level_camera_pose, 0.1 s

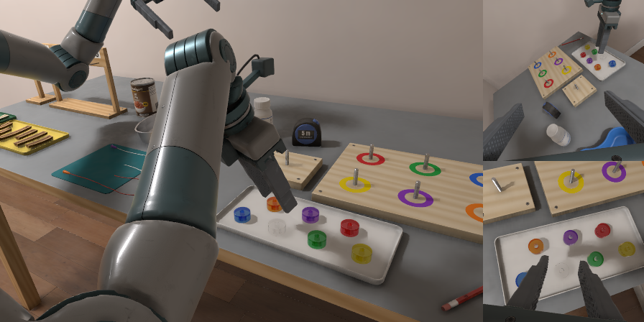R 38 338 519, 36 90 24, 55 0 -83, 48. L -120 102 920, 64 54 -55, -76 32 -57, 128. Camera 413, -3 46 89, 100 6 0
R510584380536590524555500417048 L470525480564554445424532443128

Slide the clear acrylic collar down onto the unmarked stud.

R509590379536590524555500417048
